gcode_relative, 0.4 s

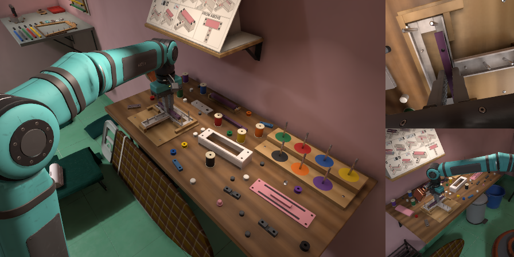R 664 324 50, -1 0 -100, -100 5 0, 11. Camera 214 -334 588, 51 59 -63, 74 -67 -3

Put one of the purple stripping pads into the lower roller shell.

G91 G1 X-0.2 Y-0.8 Z-5.3 A0.0 B0.0 C-0.2 S8.1
